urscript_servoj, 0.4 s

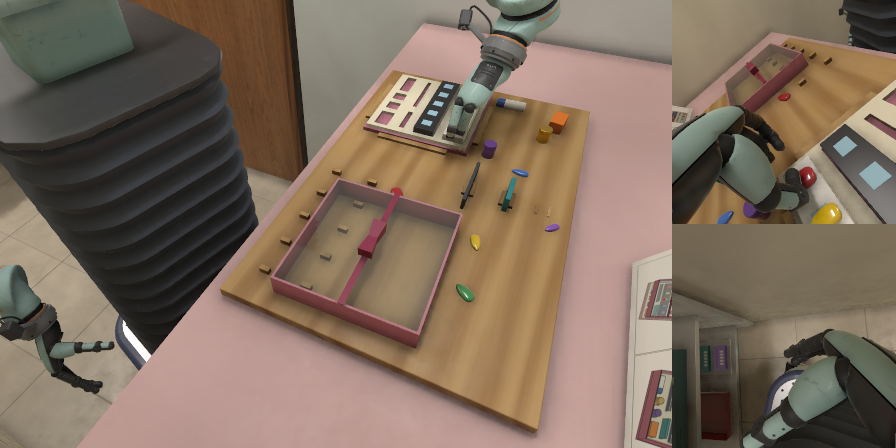R joints -27 13 -19 64 -143 1 -78, 136 -235 552, 67 57 -47, -5 -60 -80, 81, tips 13 -10 103, 18 89 104, 3 90 105. L joints 31 65 -43 75 138 -80 -55, 409 364 848, -17 -7 -98, -25 97 -2, 14, tips 14 -21 91, 14 -58 91, 5 -37 62. Torso joints 314. Base. Camera 661 -176 1255, -47 48 -74, 74 68 -2
servoj([-0.4777, 0.2230, -0.3390, 1.1178, -2.4919, 0.0122, -1.3680]) # right
rq_move(0) # right
set_thumb([0.013, -0.010, 0.103]) # right
set_index([0.018, 0.089, 0.104]) # right
set_middle([0.003, 0.090, 0.105]) # right
servoj([0.5346, 1.1373, -0.7564, 1.3029, 2.4150, -1.4002, -0.9552]) # left
rq_move(211) # left
set_thumb([0.014, -0.021, 0.091]) # left
set_index([0.014, -0.058, 0.091]) # left
set_middle([0.005, -0.037, 0.062]) # left
set_torso([0.314])
set_base([0.000, 0.000, 0.0000])

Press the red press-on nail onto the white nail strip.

servoj([-0.4780, 0.2214, -0.3367, 1.1185, -2.4938, 0.0143, -1.3698]) # right
servoj([0.5235, 1.1173, -0.7572, 1.2839, 2.4038, -1.3927, -0.9754]) # left
set_base([0.000, 0.000, -0.0002])
